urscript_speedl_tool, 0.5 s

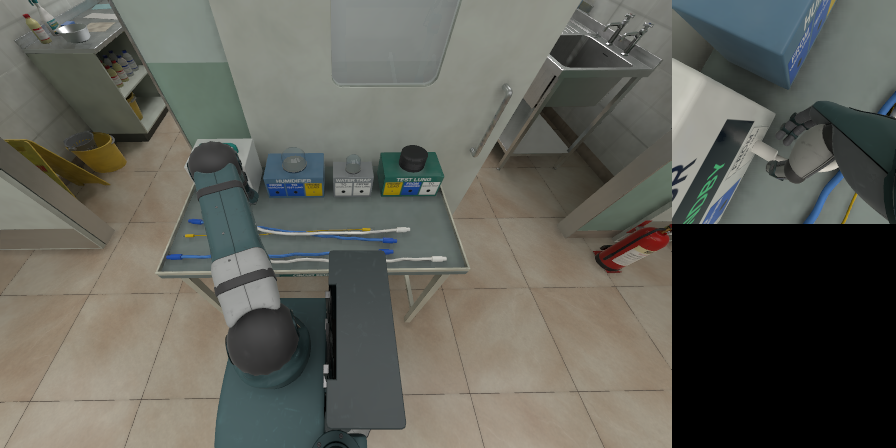R -401 823 732, -70 60 39, 68 73 8, 35, tips 14 22 124, 24 72 126, 7 72 125. Base. Head -90 54. Camera 885, 0 81 58, 100 0 0

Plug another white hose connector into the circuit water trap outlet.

speedl(in_tool([-0.051, 0.044, -0.165, -0.02, -0.31, -0.62]), a=5)
rq_move(165)
set_thumb([-0.001, -0.001, 0.002])
set_index([0.000, 0.000, 0.000])
set_middle([0.000, 0.000, 0.000])
set_base([0.000, 0.000, 0.000])
set_head([0.00, 0.00])
